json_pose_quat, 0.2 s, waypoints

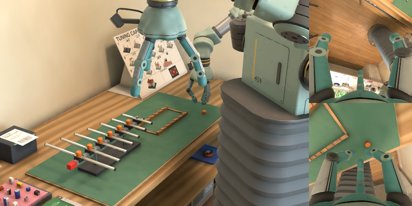R 2 -576 84, 0 1 -100, -91 41 0, 25, tips 0 -21 147, 18 10 147, -17 10 147. L 525 227 535, 0 0 -100, 0 -100 0, 142, tips 0 82 147, 71 -41 147, -71 -41 147. Base. Camera 911 1122 906, -35 -85 -40, -92 38 1
{"right": {"position": [0.002, -0.576, 0.084], "rotation": [0.002, -0.541, 0.841, 0.003], "gripper": 0.025, "thumb": [0.000, -0.021, 0.147], "index": [0.018, 0.010, 0.147], "middle": [-0.017, 0.010, 0.147]}, "left": {"position": [0.525, 0.227, 0.535], "rotation": [0.000, -1.000, 0.000, 0.001], "gripper": 0.142, "thumb": [0.000, 0.082, 0.147], "index": [0.071, -0.041, 0.147], "middle": [-0.071, -0.041, 0.147]}, "base": [0.000, 0.000, 0.000]}

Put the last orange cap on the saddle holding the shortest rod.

{"right": {"position": [-0.021, -0.585, 0.059], "rotation": [0.000, -0.541, 0.841, 0.003], "middle": [-0.018, 0.010, 0.147]}}
